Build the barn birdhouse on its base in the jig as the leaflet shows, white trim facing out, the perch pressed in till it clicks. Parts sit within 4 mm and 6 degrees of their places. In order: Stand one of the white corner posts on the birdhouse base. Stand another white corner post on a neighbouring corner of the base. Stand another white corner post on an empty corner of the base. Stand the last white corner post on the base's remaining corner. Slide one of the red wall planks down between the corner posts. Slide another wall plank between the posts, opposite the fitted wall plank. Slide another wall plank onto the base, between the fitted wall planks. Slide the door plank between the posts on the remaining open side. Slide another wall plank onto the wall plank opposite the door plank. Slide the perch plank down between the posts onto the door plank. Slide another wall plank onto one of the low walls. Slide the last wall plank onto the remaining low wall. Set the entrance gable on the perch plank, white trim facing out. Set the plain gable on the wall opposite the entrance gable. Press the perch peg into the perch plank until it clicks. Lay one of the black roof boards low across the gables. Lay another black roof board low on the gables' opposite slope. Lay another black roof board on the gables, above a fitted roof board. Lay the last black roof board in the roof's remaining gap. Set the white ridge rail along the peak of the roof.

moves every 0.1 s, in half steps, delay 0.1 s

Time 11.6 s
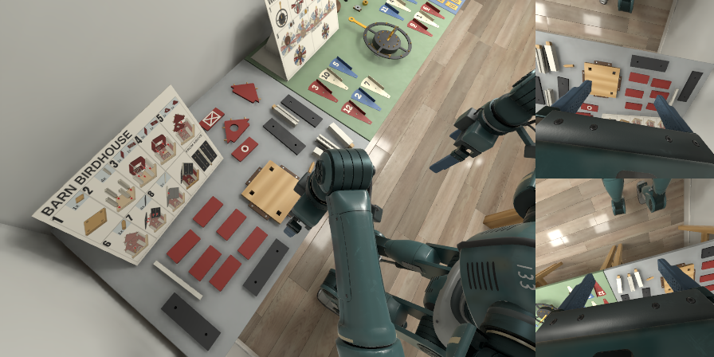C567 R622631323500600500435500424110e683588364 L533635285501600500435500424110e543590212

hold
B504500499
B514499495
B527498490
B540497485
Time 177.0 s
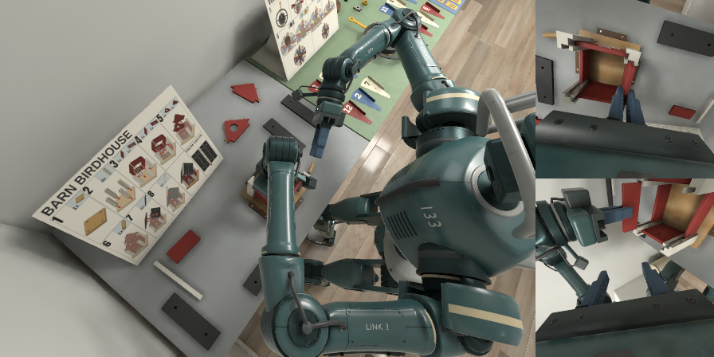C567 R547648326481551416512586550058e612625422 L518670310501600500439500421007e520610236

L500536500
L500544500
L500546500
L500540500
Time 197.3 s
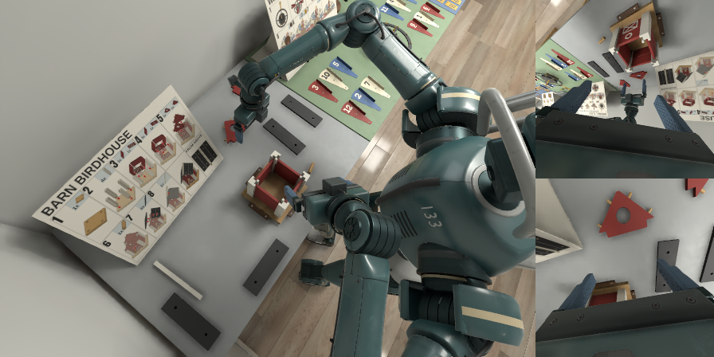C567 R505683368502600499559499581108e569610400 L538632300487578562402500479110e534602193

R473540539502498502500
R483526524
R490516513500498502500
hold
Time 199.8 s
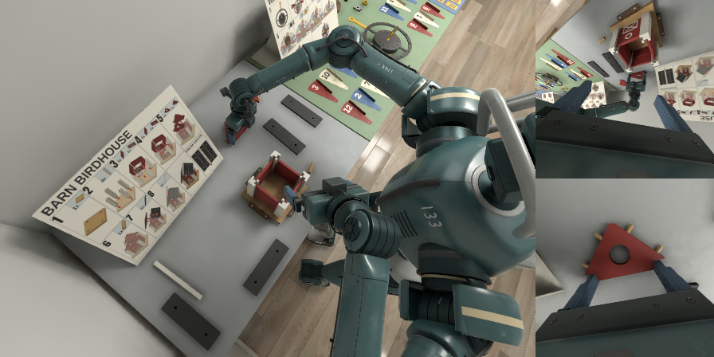C567 R499707377500600500557500582095e565624397 L538632300487578562402500479110e534602193

R500500500500500500490
R500500500500500500490
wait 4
R500486500 L496504500501494492460
R500470498e500476500 L494508497502488484460
R503450492498494500500e505468505 L492512497505482478460
R506438485496486500500 L490516497505480474460
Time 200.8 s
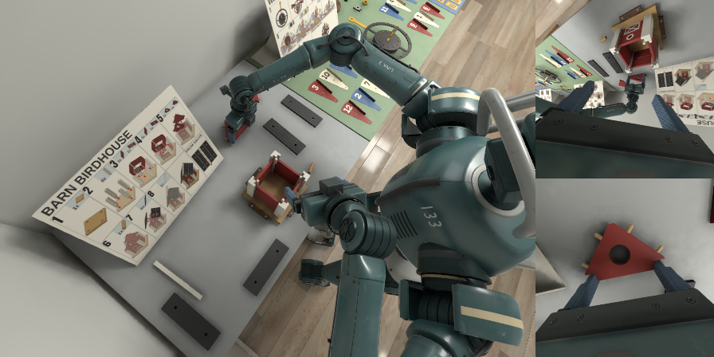C567 R499704377500600500557500582095e565621398 L537633300489578562403506475098e534603193

R511440475492478501500 L490516497505480472460e505510489
R514452468488470502500 L490516497505478472460
R517460462487468504500 L490516497503478472460
R517462462487468506500 L488516497503480472466
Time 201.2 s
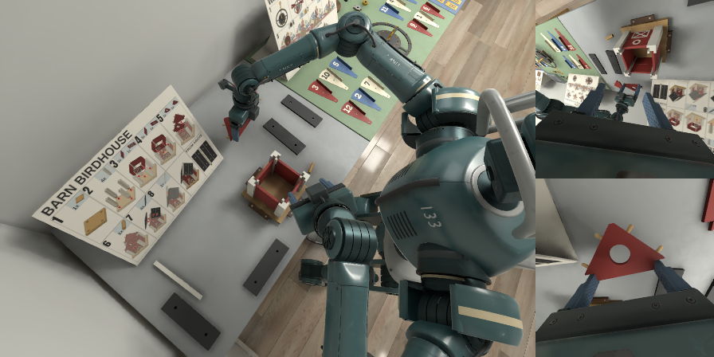C567 R501692372500600494543506590095e568616400 L535636299495577564412527461062e535606190

R515466460487466506500 L488516497503480472500
R515468460487468508500 L490516497503478472500
R515472458487468508500 L490516497501478472500
R515474460487468508500 L490516497501480472500
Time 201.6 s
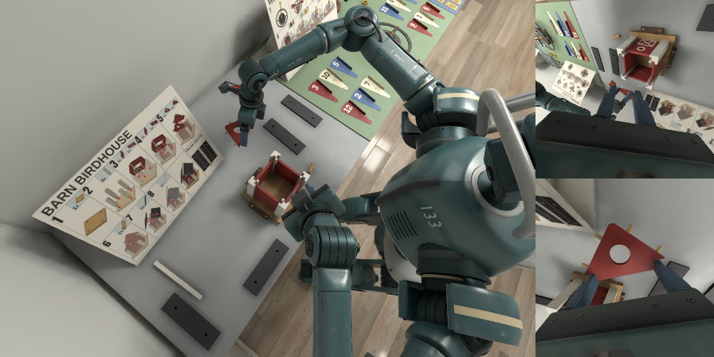C567 R504684363497599484519516597095e572614403 L533640298501576565427545448028e535610189

R515476458487468510500 L490516497502480470500
R515478460486468512500 L490516497502480470500
R515478460488468513500 L490516497500480472500
R515478458488470513500 L491514495500480472500
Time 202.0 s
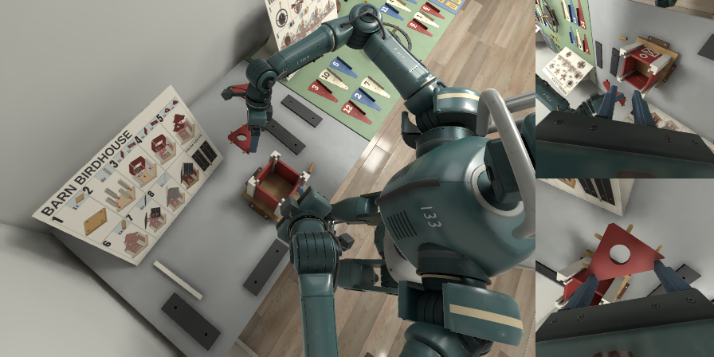C567 R508678354494596473493526596095e575614406 L531644297508574567448560439028e535613187

R515480458488470513500 L489514495500480472500e502508496
R515480460488470515500 L488516497500480472500e502504496
R517482460490470515500 L492514499499484476500
R517484460490470515500 L494510497500488482500
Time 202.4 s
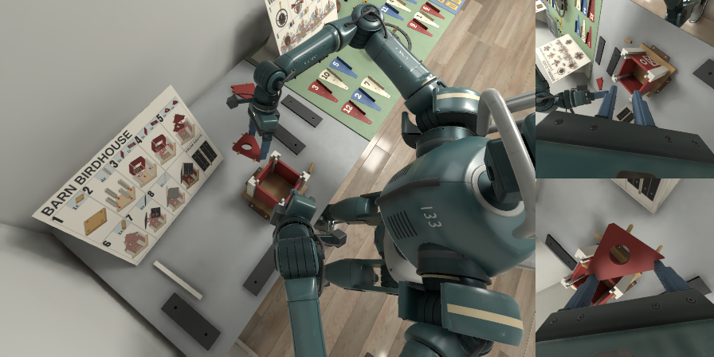C567 R511673345492593463468532589095e577615407 L528647296513572568473569433028e536615186

R519484460490470517500 L496506498500492488500
R521486460490470517500 L496504500499496494500
R521486460490470519500e507500505 L500502500500498498500
R523488461490470519500e507502505 L500500500
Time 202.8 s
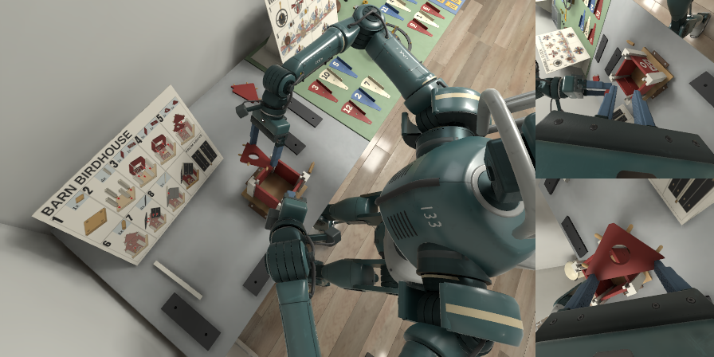C567 R515670336490588454444533576095e578616409 L527649296516571569484571431028e536616186

R527490461492472519500 L500500500500500500500
R529492463492472519500
R529492463491472521500
R531494464491474521500
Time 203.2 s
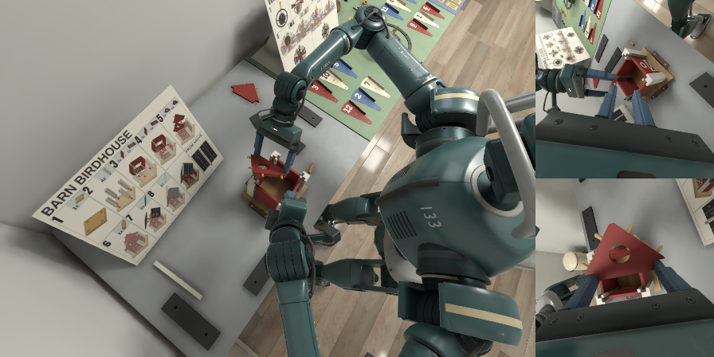C567 R521667327488583446424527559095e580618410 L527649296516571569485571431028e536616186

R531496466491474521500
R530498468491474523500
R528500469493474523500
R526502473493476523500
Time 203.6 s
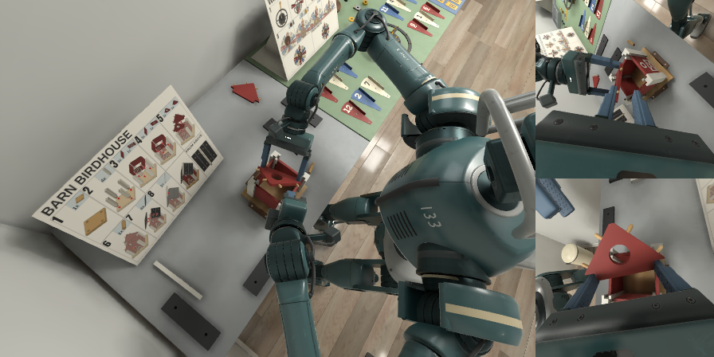C567 R528666319486577438410516541095e582621412 L527649296516571569485571431028e536616186

R519502478494480519500
R514502484494484515500
R509502489495488511500
R505502495497494506500
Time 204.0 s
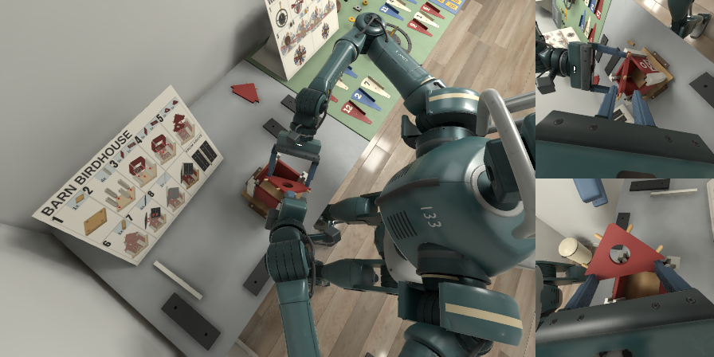C567 R532667314485572432403503525095e584624413 L527649296516571569485571431028e536616186

hold
R500500498
hold
R500500500
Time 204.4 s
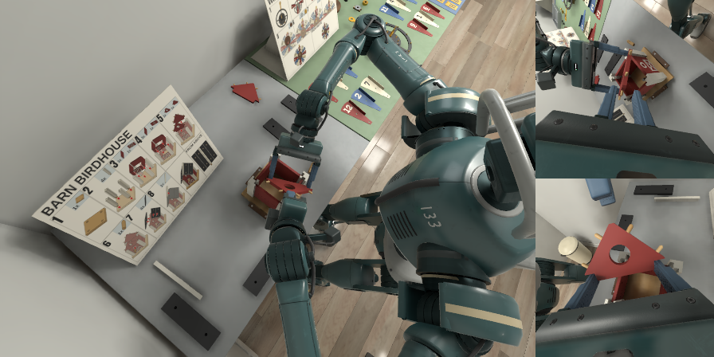C567 R533667313485570431403501523095e584625413 L527649296516571569485571431028e536616186

hold
hold
L502512512
L507524525
L508530531
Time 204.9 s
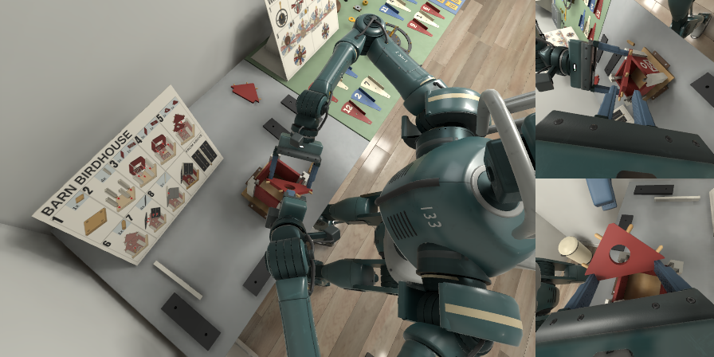C567 R533667313485571431403501523095e584625413 L528651298516571569485571431028e535617187

L506528529
L505522523
L504516515
L501510508
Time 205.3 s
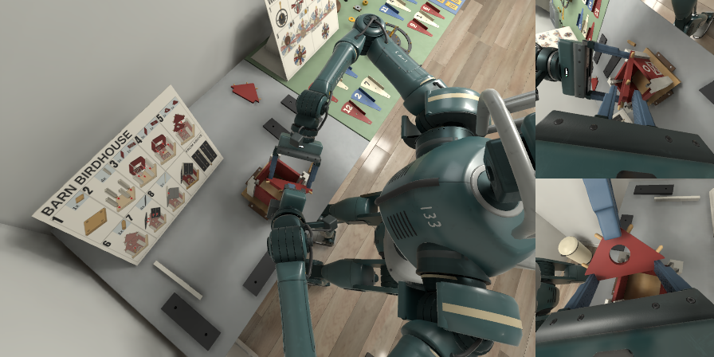C567 R533667313485571431403501523095e584625413 L529656304516571569485571431028e532618192

L501506504
hold
hold
L500500500500500500472
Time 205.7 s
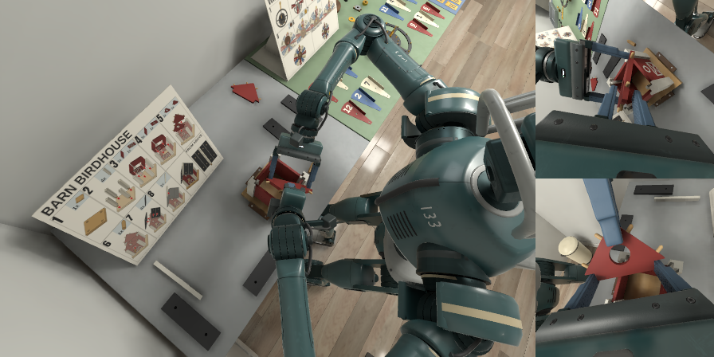C567 R533667313485571431403501523095e584625413 L529657305516571569485571431028e531619193

hold
hold
hold
hold
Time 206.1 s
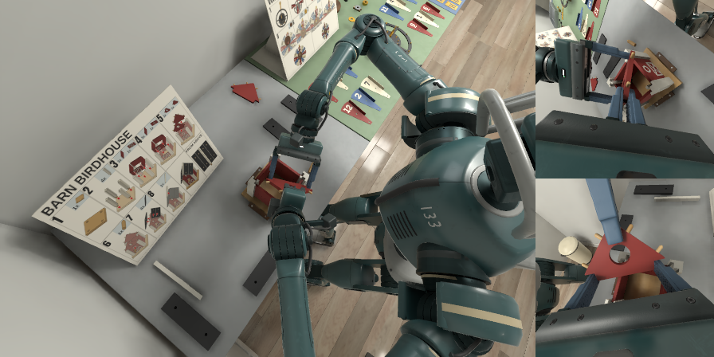C567 R533667313485571431403501523095e584625413 L529657305516571569485571431008e531619193

hold
hold
hold
R500500500500500500514
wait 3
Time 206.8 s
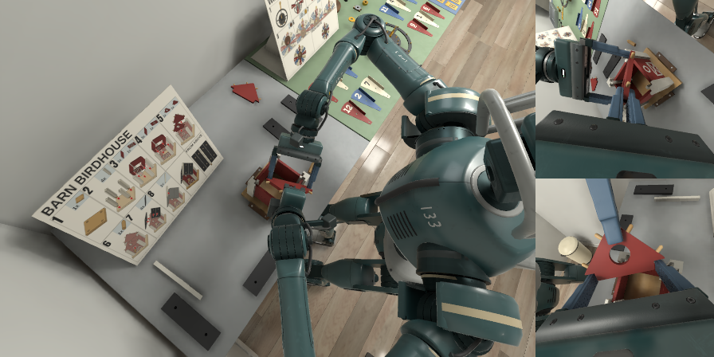C567 R533667313485571431403501523105e584625413 L529657305516571569485571431007e531619193

R501494506
R504484517
R501480536502500500500
R492486562508502497500
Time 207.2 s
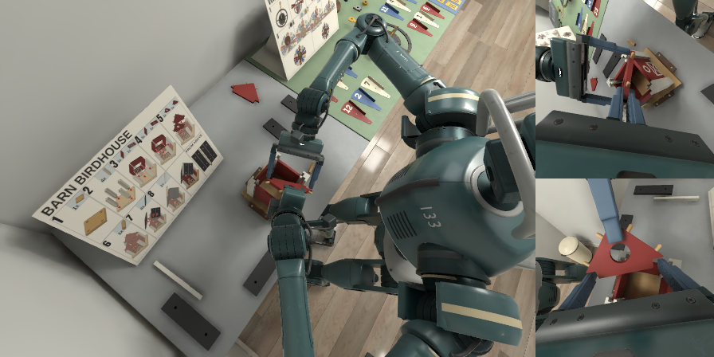C567 R533665315485571431403501523109e586624414 L529657304516571569485571431007e531619193

R482502582513504492500 L500496502496498498500
R470520591517506490500e521492509 L500494504491492493500
R466530593519506490500e513490506 L501492506485486490500
R466532595521506491500 L503490506479482489500
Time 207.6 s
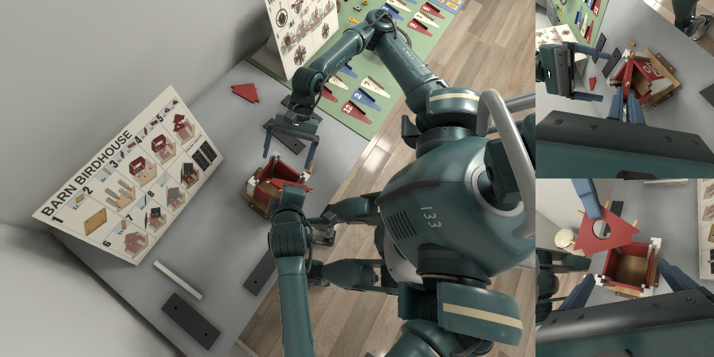C567 R530666332486577438403504526109e592623417 L529657305516572567488569428007e530617194

R466532595521508491500 L507488507477478489500
R466532595521508491500 L509490509477478489500
R466532595521508491500 L511494509475478489500e491454541
R466530595521508491500 L511496509475476489500
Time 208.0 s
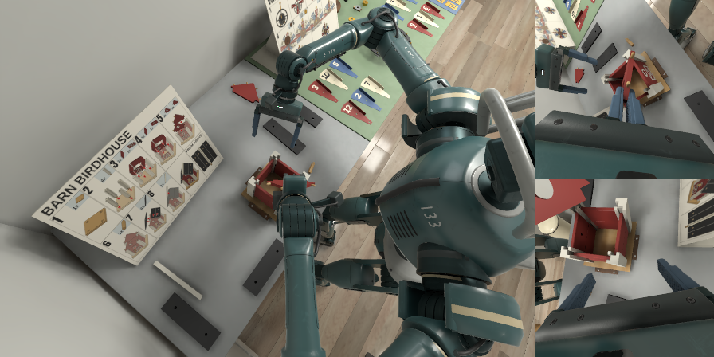C567 R522673353489587452405506532109e592622417 L531654307513581557506556418007e528609201

R466530595521508493500 L511494509477476493500
R466530595521508493500 L509496509477476493500
R466530596521508493500 L507496509477476493500
R466530596523508493500e473494487 L507496509479474493500e497482526
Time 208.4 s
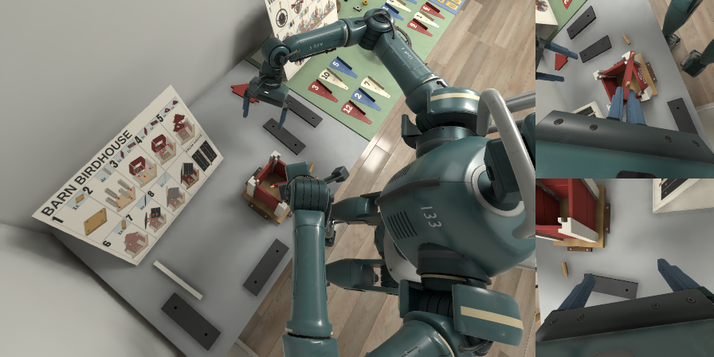C567 R514680374493594466408507538109e589622415 L533653309510590543525539411007e526600211

R466530595523508493500e470494484 L505498509478474495500e503464543
R464528594523510495500e468502482 L503498506478474497500
R466530595521510495500e465506477 L503498506478472497500
R466530596521508495500e457508472 L503502504480472498500
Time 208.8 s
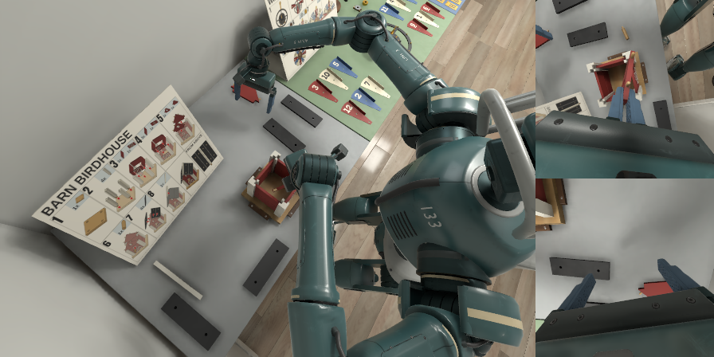C567 R507686395497598482411505545109e583622412 L534652310506596528544523413007e527592221

R467526587521508495500 L504504502480472498500
R473520571519506496500 L506508503482472500500
R482516550512504500500 L507514505482472500500
R488510531508502501500 L508520503482472500500
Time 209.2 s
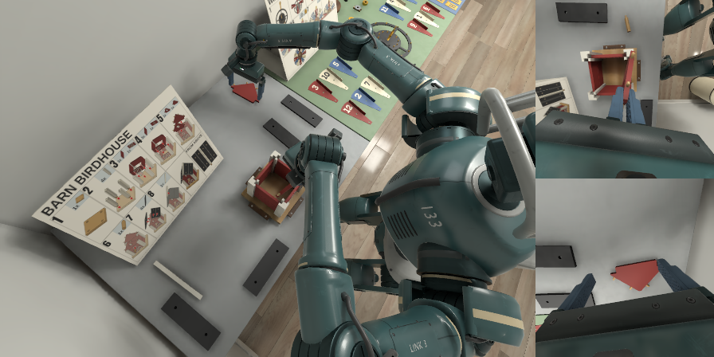C567 R500692414501600497414502550109e573624405 L535653311503599515562510422007e528587230

R494504515506502501500 L507522505484474502500
L508522503488478502500
R498500500 L506516503492484501500
L504510502494490501500
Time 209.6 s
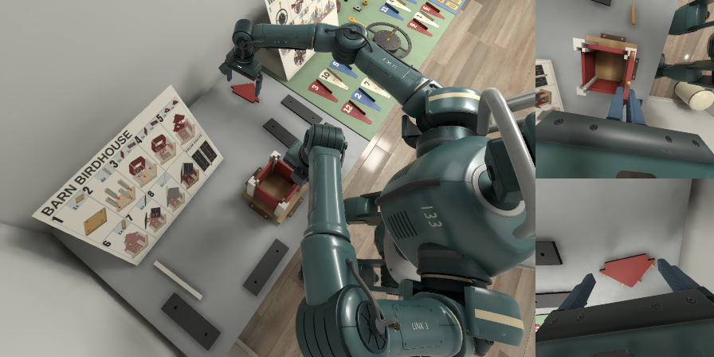C567 R499693418501600501414500552109e571625403 L537658312501600503576501436007e530584239

L502506502
L500502500500498500500
hold
hold
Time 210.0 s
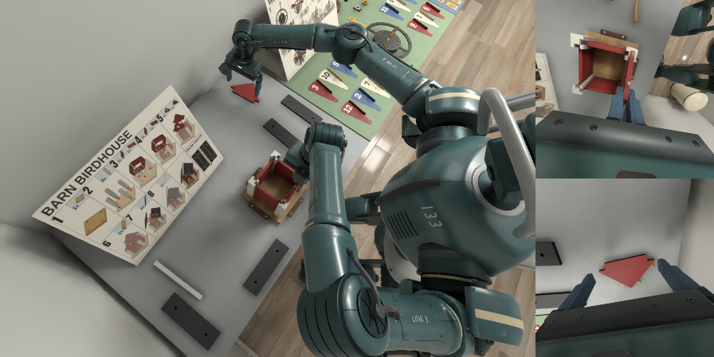C567 R499693418501600501414500552109e571625403 L537660313500600500580500439007e530584241

hold
hold
L502504500
L502508500498500500500
L500512500
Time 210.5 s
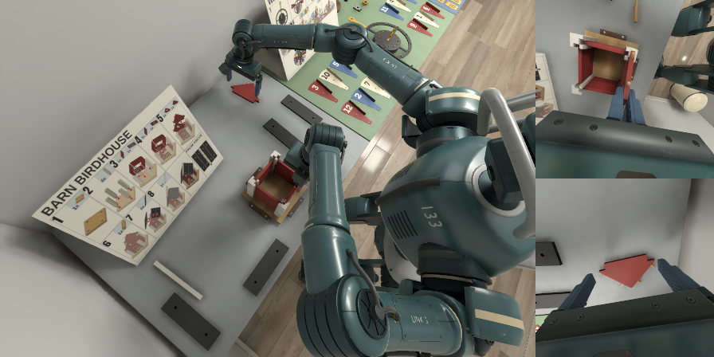C567 R499693418501600501414500552109e571625403 L537660313500600500580500440007e530584241

L500512500
L500512500
L500510500
L500512500
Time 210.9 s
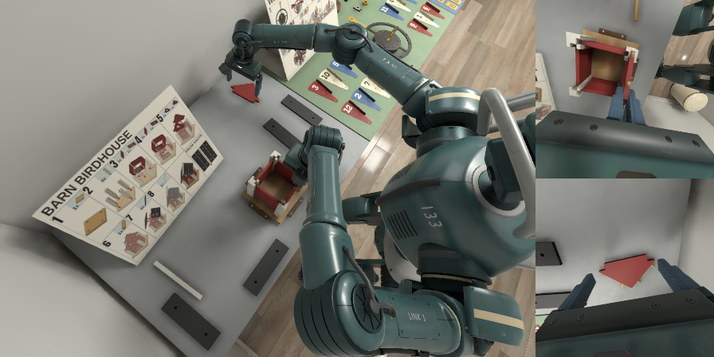C567 R499693418501600501414500552109e571625403 L537663313501600499580499440007e529585242

L500514498
L500512500
L500508500
L500504500
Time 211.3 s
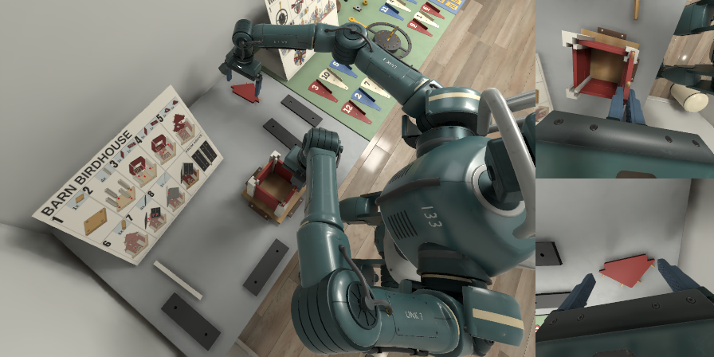C567 R499693418501600501414500552109e571625403 L537665313501600499580499440007e529587243

L500502500
hold
hold
L500502500500500500513
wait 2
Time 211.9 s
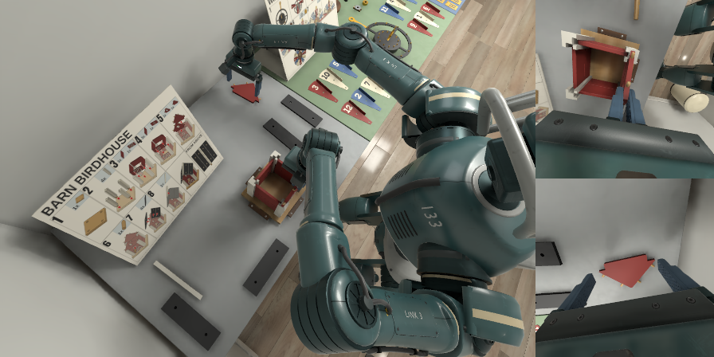C567 R499693418501600501414500552109e571625403 L537666313501600499580499440010e529587243

hold
L500494500
L500486500
L500476500
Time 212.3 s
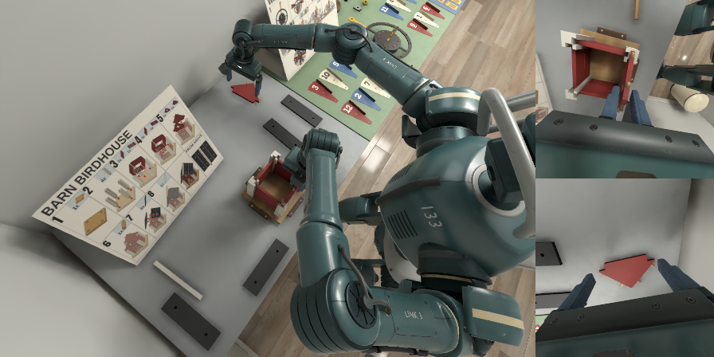C567 R499693418501600501414500552109e571625403 L537666312501600499580499440020e529587243

L500468500e512480498
L500468500e512480498
L500474500e506490497
L500480500
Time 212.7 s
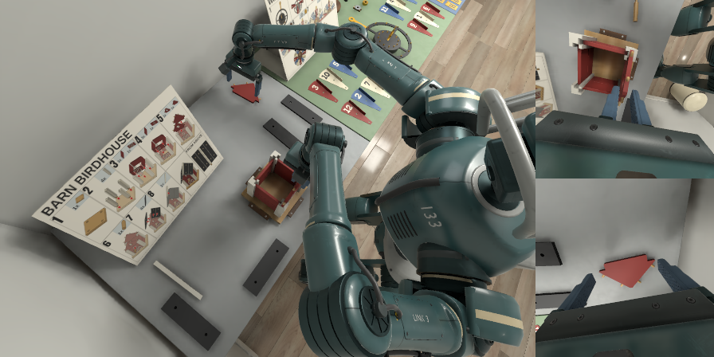C567 R499693418501600501414500552109e571625403 L537659313500600499580499440020e531583242

L500488500
L500494500
hold
hold
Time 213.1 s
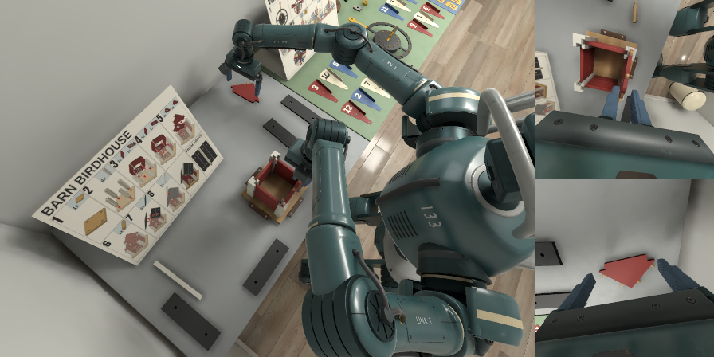C567 R499693418501600501414500552109e571625403 L537656313501600499580499440020e531583241

hold
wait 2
R500512502
R500524502
R500538500
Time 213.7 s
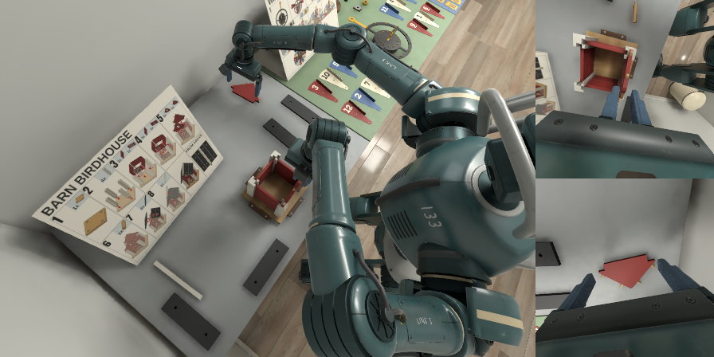C567 R499695419501600501414500552109e571626403 L537656313501600499580499440020e531583241

R500548500
R500542500
R500532500
R500522500
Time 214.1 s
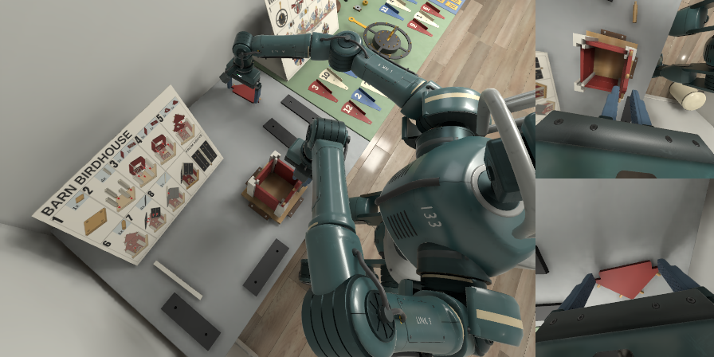C567 R499704419501600501414500552109e569630402 L537656313501600499580499440020e531583241

R500514500
R500508500
hold
R500502500
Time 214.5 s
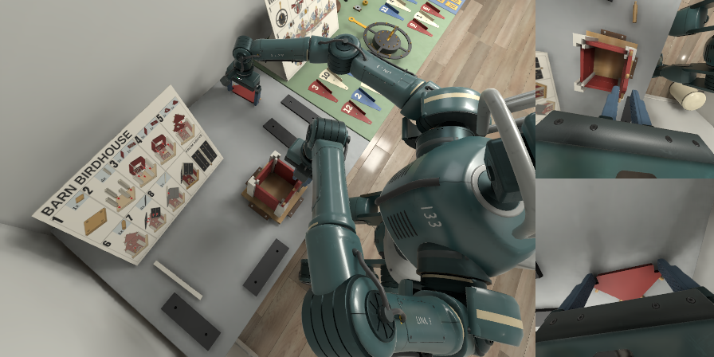C567 R499707419501600501414500551109e569632401 L537656313501600499580499440020e531583241

R500502500500500500460
R500500500500500500460
R500500500500500500460
R500500500500500500460
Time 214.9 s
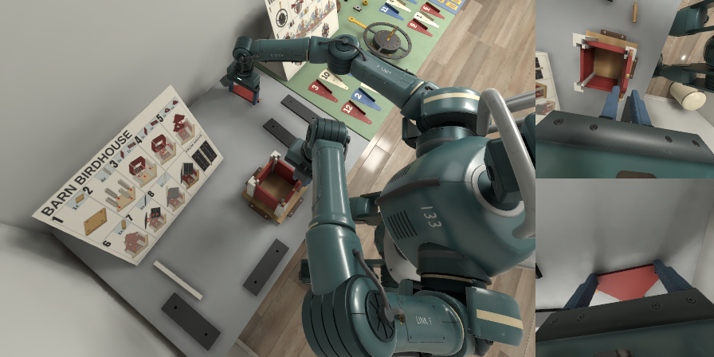C567 R499707419501600501414500551096e569633401 L537656313501600499580499440020e531583241

R500500500500500500490
R500500500500500500490
R500500500500500500490
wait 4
R500486500 L499484494505504507508
R500470496 L498468488513510512500
R506452483496508498500 L496452481520514517500
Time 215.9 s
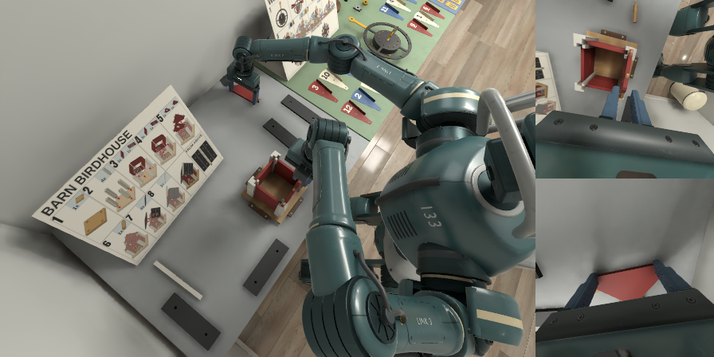C567 R499706419501600501414500551095e569632401 L537655312499600501579502439022e532582240

R512442469493516493500 L495444477524514519500
R516452452489524491500 L495440475524516521500
R520466440489530489500 L495438475524516521500
R522474438490534487500 L495438475521516523500e528488425
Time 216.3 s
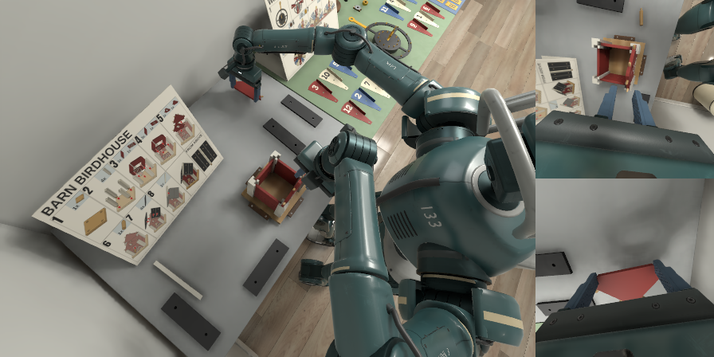C567 R501695412504600496421506561095e572626404 L536643307485597518570523432028e535577224

R522474438488534484500 L495440477521514523500e529492429
R522472438488532484500 L496448481518512518500e524498438
R520472438490532485500 L496460483514510514500
R520472440492532483500e500484500 L497474490509506509500e509504475
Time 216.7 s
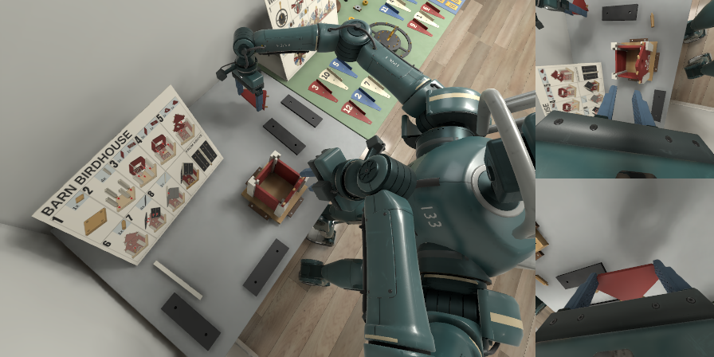C567 R506689398513598486440519578095e573624405 L535630302473589536557545431028e541576209

R520470440492532483500e498484498 L499486496505504507500e506502485
R520470438492532483500e500488500 L500494498
R520470438492532481500e498492498
R518468438493530479500e493490493
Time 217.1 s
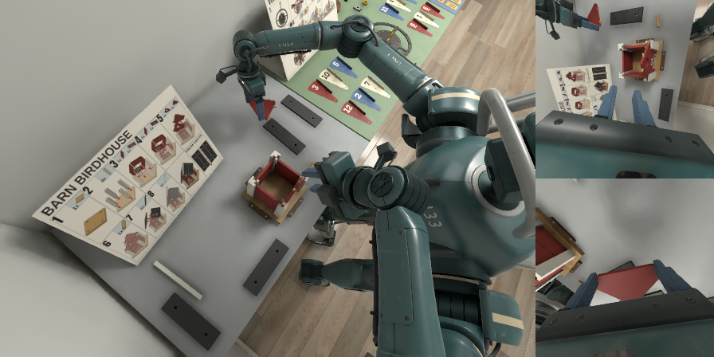C567 R510683384520595476464530589095e573621405 L535626301469586541552551431028e543576204

R518468436493530479500
R516466437495530479500
R518466438495530477500
R516468436495530477500
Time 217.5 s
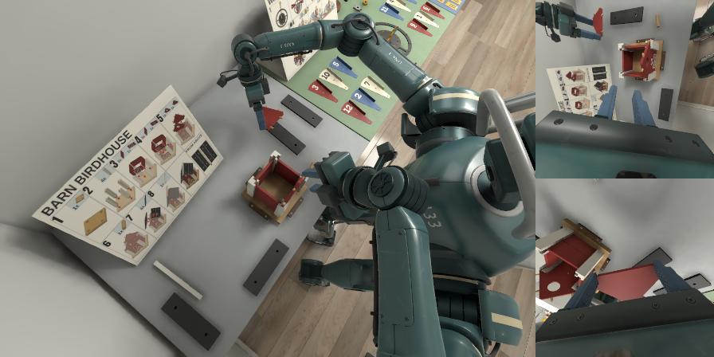C567 R514676371528590466491538592095e572619404 L535626301470586541552551431028e543577204

R516468436495528477500
R516466437495528475500
R516466437497528475500
R514466437497526473500
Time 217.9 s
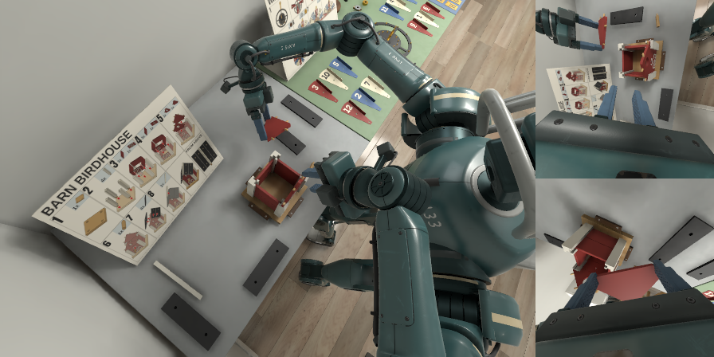C567 R518668356534583456519540590095e570617402 L535626301470586541552551431028e543577204

R514468437497526473500
R514468437498526471500
R516468437500524472500
R516470437500524472500
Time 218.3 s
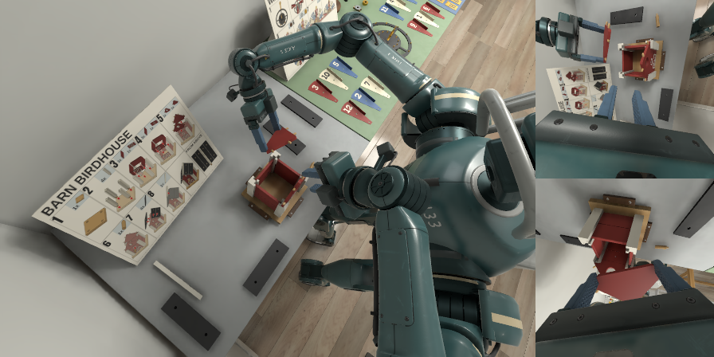C567 R521661342541574447544534583095e568616400 L535626301470586541552551431028e543577204

R514472437500522472500e488488484
R514474437500522470500
R514476437502522468500
R516478437502520468500
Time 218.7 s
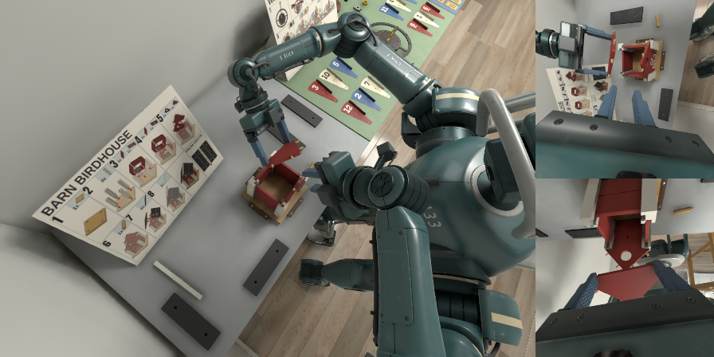C567 R524655328546565440565522573095e565614396 L535626301470586541552551431028e543577204

R516480439500518470500
R515486447499516474500
R511490459500512480500
R507494473502508486500
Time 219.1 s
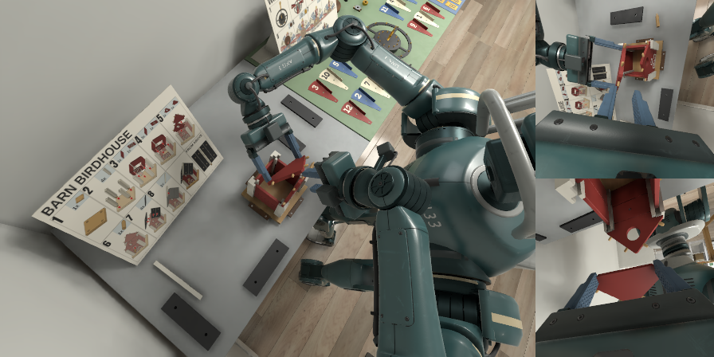C567 R528650315551554433577505563095e562614393 L535626301470586541552551431028e543577204

R504496484501504492500
hold
hold
R500500500
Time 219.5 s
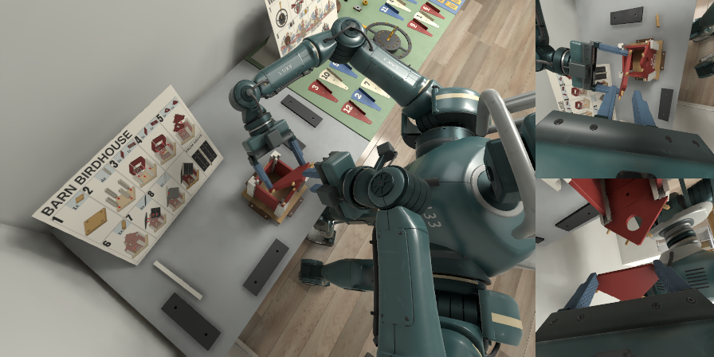C567 R529649311552551432580499560095e561614392 L535626301470586541552551431028e543577204

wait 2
L493516507
L488532515
L486538518502500498500
L486538518
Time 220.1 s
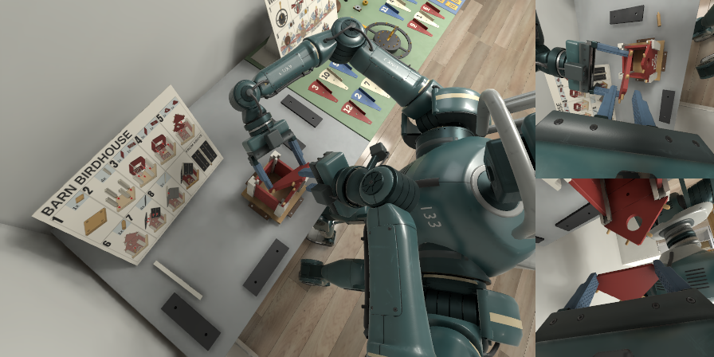C567 R529649311552552432580499560095e561614392 L533631303470586541552551432028e541578206

L490530515
L493520509
L495512505
hold
